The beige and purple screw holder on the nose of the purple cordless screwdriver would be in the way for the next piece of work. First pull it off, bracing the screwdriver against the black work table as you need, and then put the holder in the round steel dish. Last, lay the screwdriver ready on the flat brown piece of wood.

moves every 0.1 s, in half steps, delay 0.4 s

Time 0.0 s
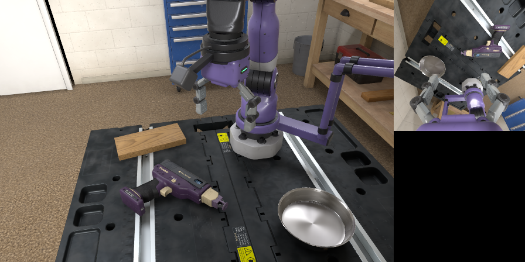C535 R507569352500600500420500560082

hold
R499510503500508500500
R497524507500522500494
R495538510500538500500
R493552511500550500489
R491562515500558500500
R492564517500560500496
R492562517500562500500
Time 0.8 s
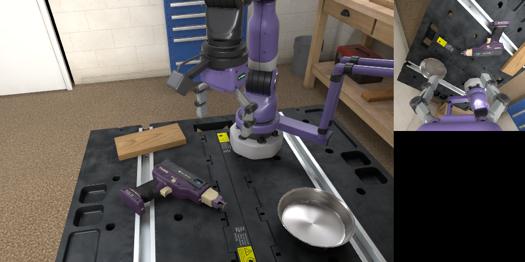C535 R506574353500600500431500573076

R491562515500562500496
R491564515500562500500
R492564517500560500496
R492562517500560500500
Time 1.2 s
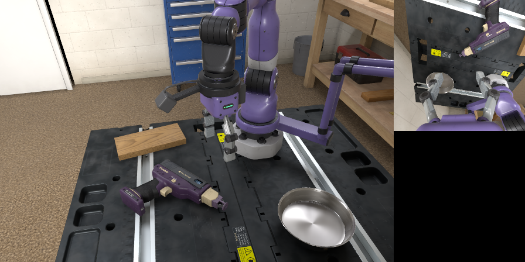C535 R504590357500600500477500597065

R493562516500562500496
R493562516501562502500
R491562515501560502500
R492552514498550501500
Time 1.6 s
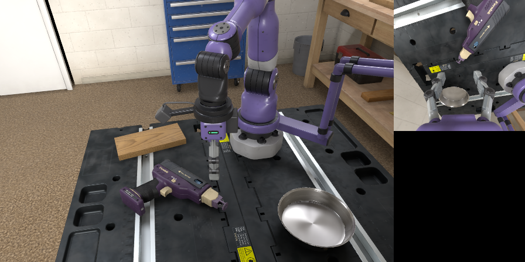C535 R502602360500600500517500599058

R495538510498538501500
R497522507500524500500
R499508503500508500497
hold
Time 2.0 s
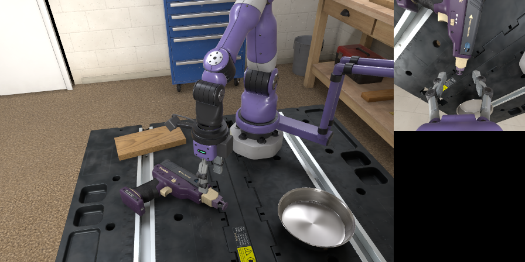C535 R500617364500600500561500580054

hold
R500500500500500500500
hold
hold
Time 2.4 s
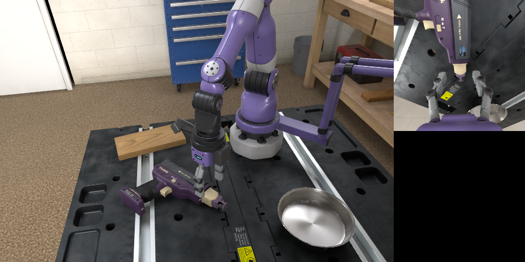C535 R500619365500600500566500575054

R499518503500500500496
R499536506500500500494
R498542504
R498540504
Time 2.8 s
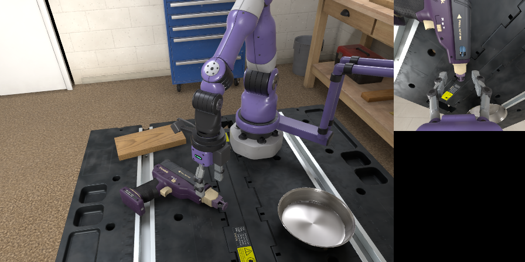C535 R500619365500600500566500575051

R498532504
R497520502
R498510501
hold
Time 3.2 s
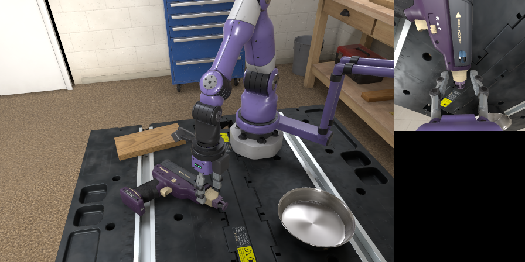C535 R500627366500600500566500575045

hold
R500498500500498500460
R500500500500498500460
R500500500500500500460
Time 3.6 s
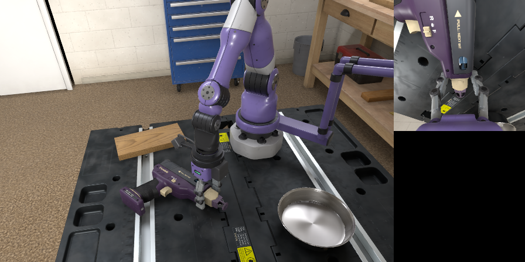C535 R499630366500600500566500575045

hold
hold
R500500500500500500460
R500500500500500500490
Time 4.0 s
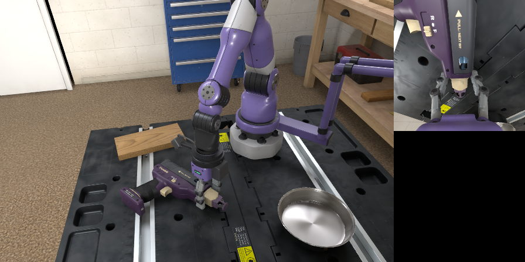C535 R499630366500600500566500575045

R500500500500500500490
R500500500500500500490
hold
hold
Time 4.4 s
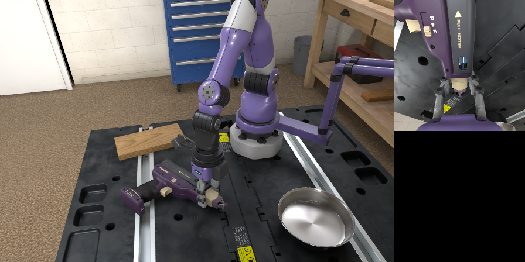C535 R499630366500600500566500575032

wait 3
R500506500491500489500
R502508499481500477500
R501508497476500473500
R502510499475500471500
R504510500476500468500
R506510499476502465500
R506510499476502465500
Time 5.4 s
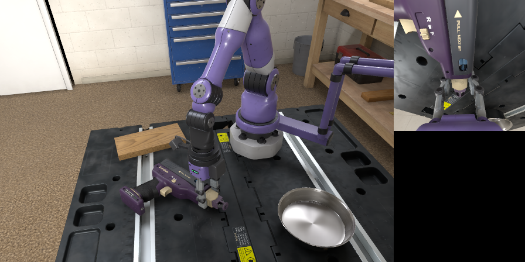C535 R499631366510599491565500576033

R506508499477502467500
R506506499476502465500
R508504497477502467500
R508504497486502478500
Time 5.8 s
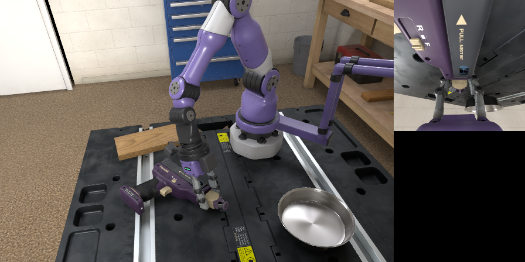C535 R500630365529592473565502576033

R510500496
R513496494
R515494491
R517496485
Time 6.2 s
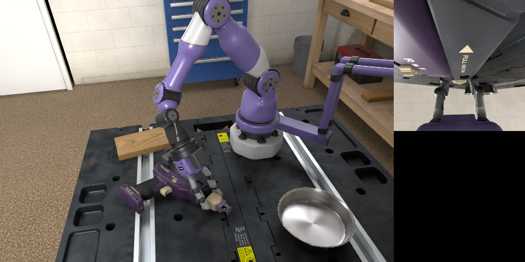C535 R501630364546578459565502576033

R520498478
R523498476
R524498478
R515500486
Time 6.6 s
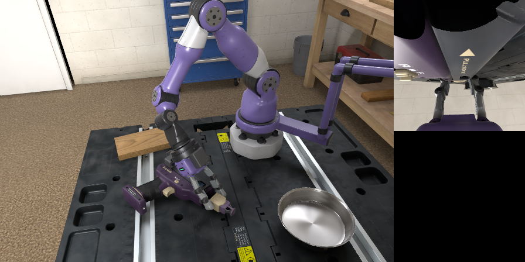C535 R503629362548577458566500576033

hold
hold
hold
R512478497500498500500
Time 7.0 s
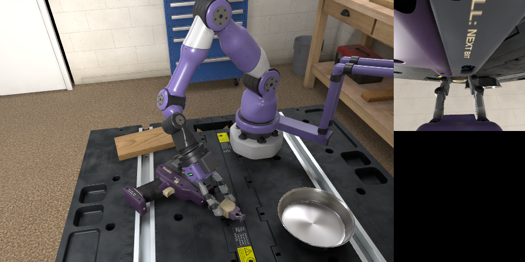C535 R508629358548577458565500576033

R525456491500496500500
R544442487500492500500
R563438484502488499500
R584456481501482502500
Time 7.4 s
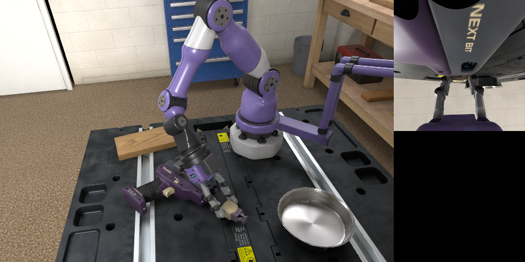C535 R509627357549577458565500576033

R603482481501478502500
R612496483500476500500
R607502483500476500500
R586504487500480500500
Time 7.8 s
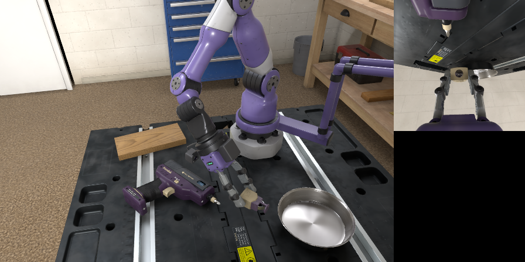C535 R523615354551578463558500581033

R560502491500486500500
R530500495
R509500499
hold
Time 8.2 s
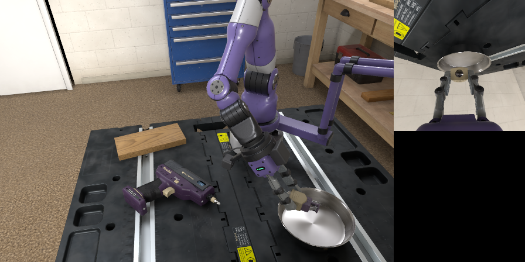C535 R545615350555579473543500590033

R500500500500498500500
hold
hold
R500526500
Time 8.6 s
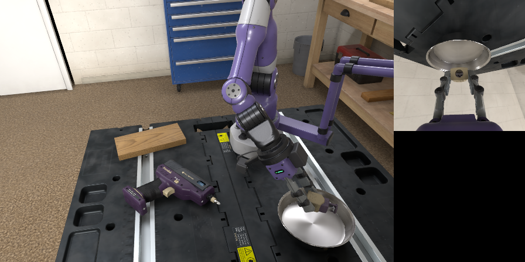C535 R549615349556579475541500591033

R500548500
R498550501
R498540501
R500528500
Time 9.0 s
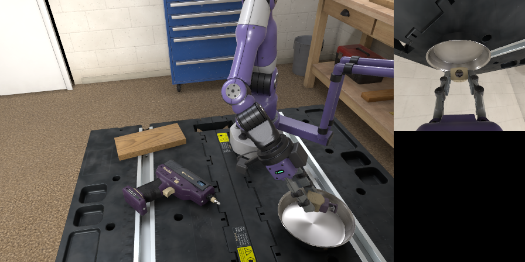C535 R549618349556579475540500592033

R500518500500500500518
R500508500
hold
R500502500
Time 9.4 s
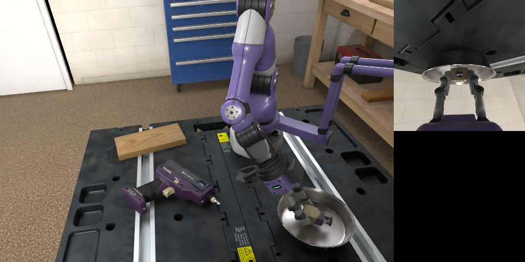C535 R549627349556579475540500592033

hold
hold
hold
hold
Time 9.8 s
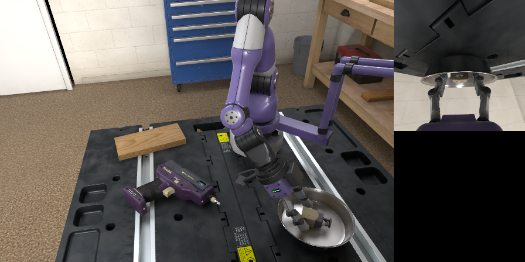C535 R549628349556579475540500592051

R500478500501498502500
R497454502502492503500
R478438506503482508500
R454436512504474514504
R421458521505468516500
R396486526504464518506
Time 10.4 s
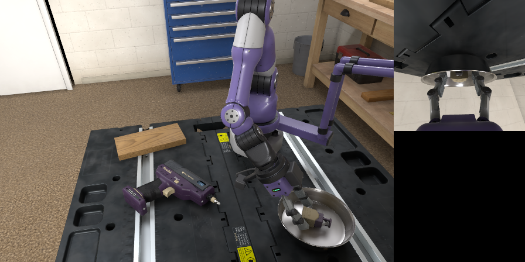C535 R549624350556579476539500592051

R386500528503464520500
R384504529503464520509
R382504530502464522500
R381504529499464522500
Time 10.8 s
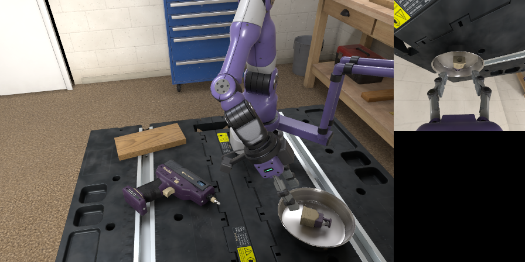C535 R536614353551585490519501598051

R383504528499462522500
R383504528499462522505
R383502528497464521500
R385504527494464520500
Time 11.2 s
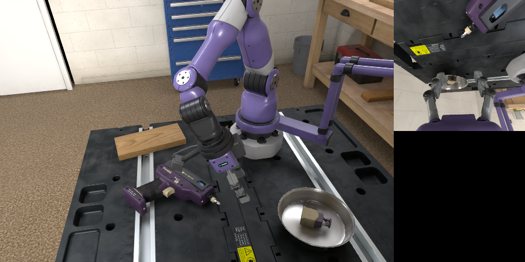C535 R510614360539592502492501600060

R391510525493466516500
R402516523497470511500
R424518518500476507500
R449518513500482504500
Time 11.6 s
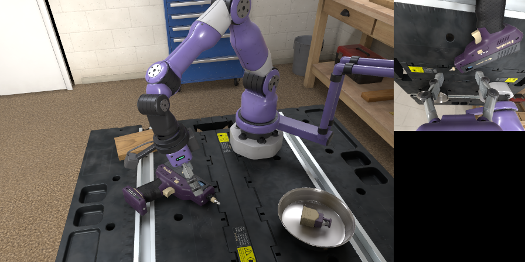C535 R482615366522597508462501592065

R474510507
R489504502
hold
hold
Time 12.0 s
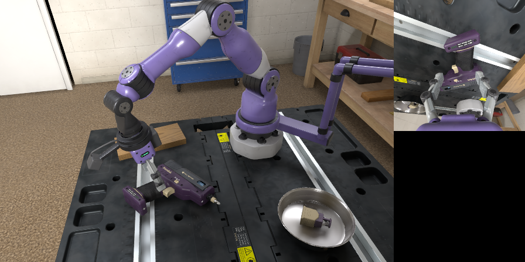C535 R466618370516598510447501585065

R496518498500500500497
R493538497
R493548497
R494548499
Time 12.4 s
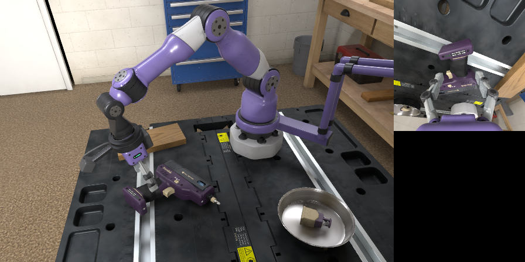C535 R464619371515598510445500583065

R496538498
R499526498
R499512498
hold
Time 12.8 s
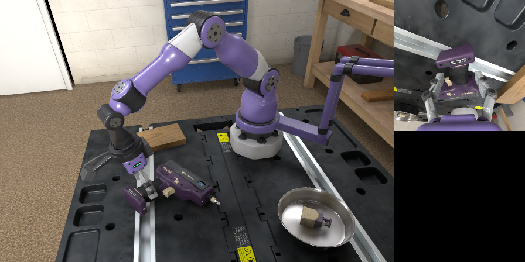C535 R462627370516598510445500583062

hold
R500500500498500501460
R500500500498500501460
R500500500500500500460
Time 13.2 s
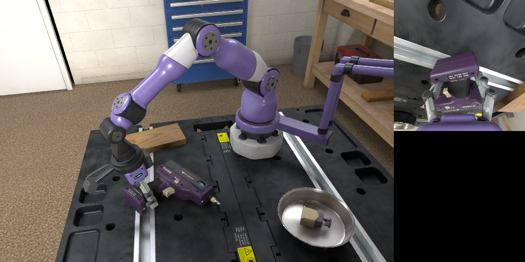C535 R462632370515598510445500583062

hold
hold
R500500500500500500460
R501500502500500500490
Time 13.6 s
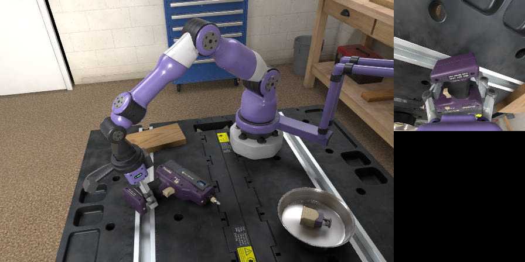C535 R462632370515598509445500583062

R501500502500500500490
R500500500501500502490
hold
hold
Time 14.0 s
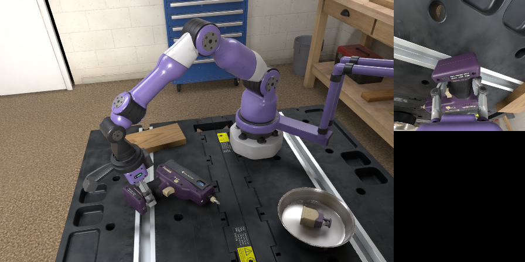C535 R462632370515598509445500584042

hold
hold
R499484503502500499500
R499464506504500495500
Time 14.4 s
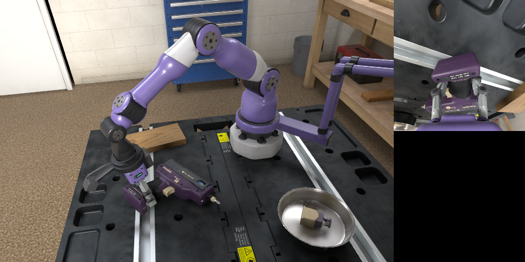C535 R462632370515598510445500584042

R496446509505498492500
R494436518506500491500
R486446539505500492500
R478466560503498493500
R475488577
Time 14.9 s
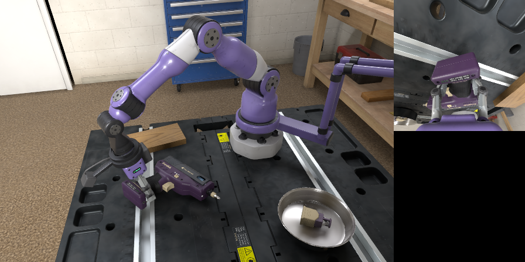C535 R462625371517598512445500583042

R470500584502498499500
R469504587
R470504589
R468504588502498499500
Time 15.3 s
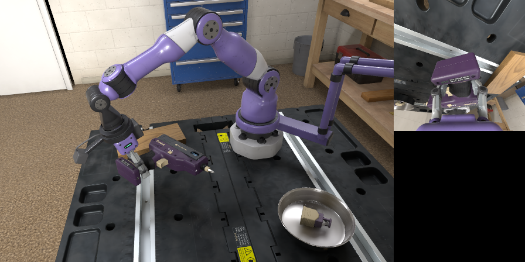C535 R457617383520597513444501583042

R469506587
R472506583
R474504575502498499500
R480504559
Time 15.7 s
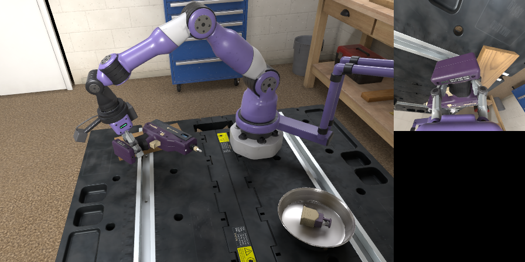C535 R450618402520597513442501581042

R486502542
R494500520
R499500506
hold
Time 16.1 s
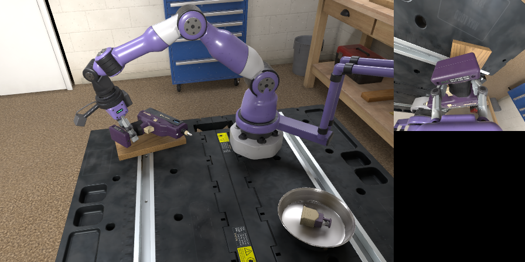C535 R444619420520597513441501581042

hold
R502498499503500498500
hold
R503506501502500496500
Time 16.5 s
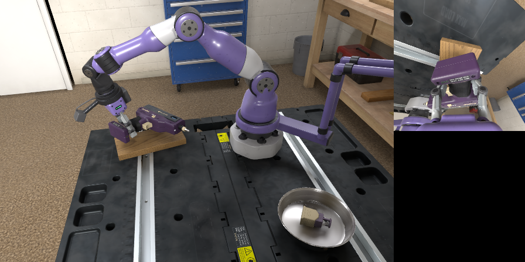C535 R444619421519597514441500581042

R503516501501500494500
R503522501503500493500
R502524499506500494500
R502522499504500495500
R502516499
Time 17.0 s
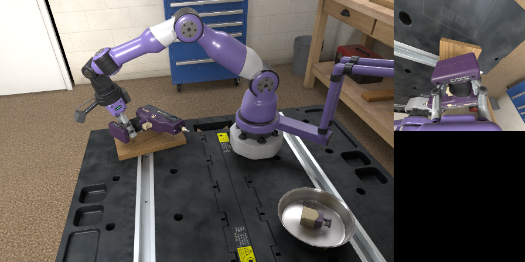C535 R444621421520597515441500581042

R503512501500500500523
hold
hold
hold
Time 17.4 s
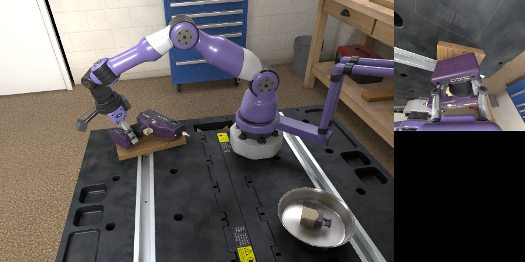C535 R444626421523596517441500581042

hold
hold
hold
hold
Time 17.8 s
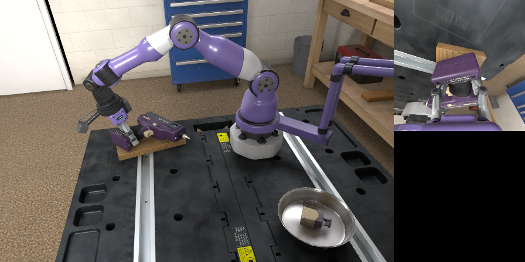C535 R444627421522596517441499581047

hold
hold
R500486500496500505500
R499468498492500510500
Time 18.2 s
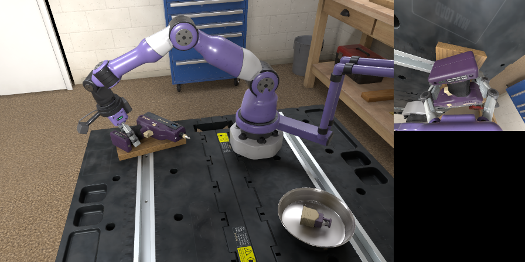C535 R444627421523596517441500581065

R497450499490500514500
R497438499487500517500
R496430498485500518500
R495430496485500518500
R495444496489500516500
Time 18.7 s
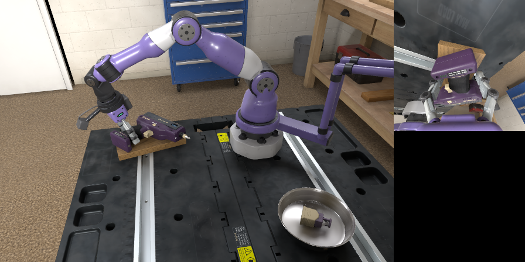C535 R444622421518597513441500581065

R497462499492500510500
R498480501496500505500
R500494500
hold
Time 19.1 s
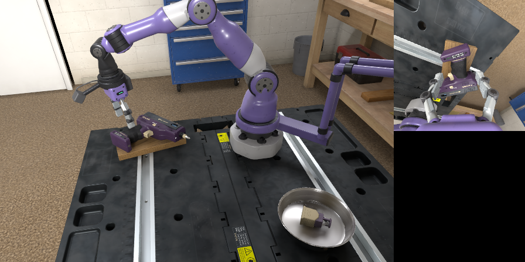C535 R443606420502600502441499581065

hold
hold
hold
hold
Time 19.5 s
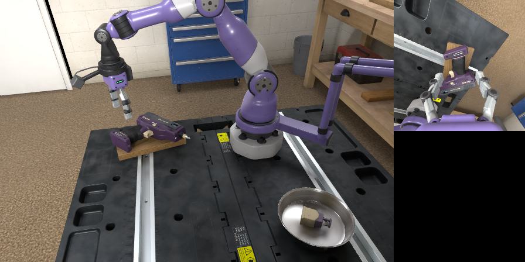C535 R443603420500600500441500581065

hold
hold
hold
hold
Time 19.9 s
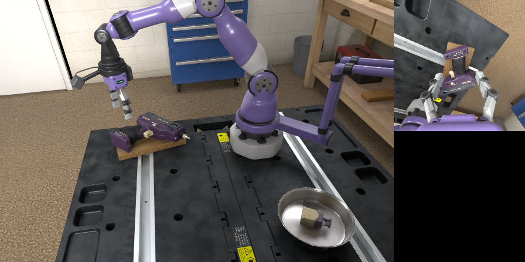C535 R443603420500600500441500581065

hold
hold
hold
hold
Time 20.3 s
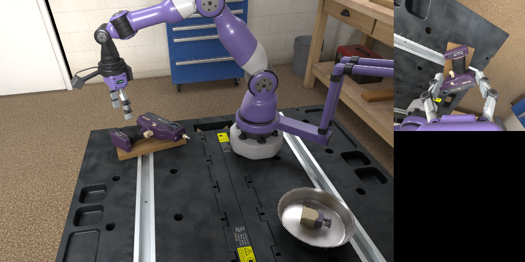C535 R443603420500600500441500581065

done
